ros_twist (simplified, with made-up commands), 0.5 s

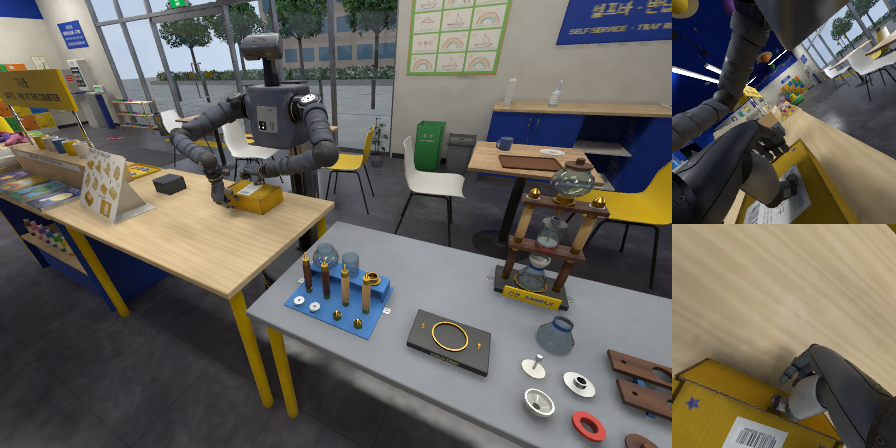R 389 -25 836, -71 6 -71, 70 -6 -71, 8, tips 15 31 125, 15 63 125, 7 44 74, -10 40 66, -22 39 60. L 240 -52 884, -7 -57 -82, 10 81 -57, 35, tips 16 -24 121, 21 -74 125, 4 -74 125, -12 -75 122, -28 -77 109. Base. Camera 1155 980 1394, -74 -45 -51, -50 87 -4

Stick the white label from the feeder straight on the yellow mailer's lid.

right_twist: {linear: {x: 0.000, y: 0.000, z: 0.000}, angular: {x: 0.00, y: 0.00, z: 0.00}}
right_gripper: {position: 0.008}
right_thumb: {thumb_x: 0.000, thumb_y: 0.000, thumb_z: 0.000}
right_index: {index_x: 0.000, index_y: 0.000, index_z: 0.000}
right_middle: {middle_x: 0.000, middle_y: 0.000, middle_z: 0.000}
right_ring: {ring_x: 0.000, ring_y: 0.000, ring_z: 0.000}
right_little: {little_x: 0.000, little_y: 0.000, little_z: 0.000}
left_twist: {linear: {x: 0.043, y: 0.002, z: 0.007}, angular: {x: 0.00, y: 0.00, z: 0.00}}
left_gripper: {position: 0.049}
left_thumb: {thumb_x: -0.004, thumb_y: 0.004, thumb_z: 0.002}
left_index: {index_x: 0.000, index_y: 0.000, index_z: 0.000}
left_middle: {middle_x: 0.000, middle_y: 0.000, middle_z: 0.000}
left_ring: {ring_x: 0.000, ring_y: 0.000, ring_z: 0.000}
left_little: {little_x: 0.000, little_y: 0.000, little_z: 0.000}
cmd_vel: {linear: {x: 0.000, y: 0.000}, angular: {z: 0.000}}
